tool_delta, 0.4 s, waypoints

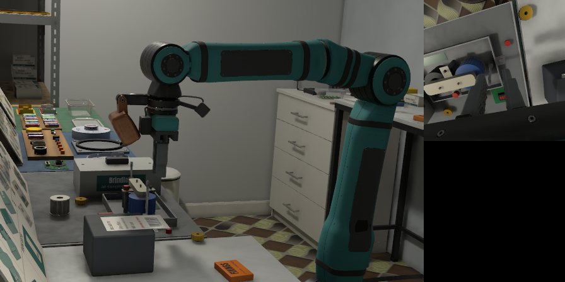R -90 337 1314, 0 100 0, 28 0 -96, 23. Base. Camera 465, 1 20 98, 100 -6 0

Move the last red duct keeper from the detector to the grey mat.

R451409511500500496500 B500500500
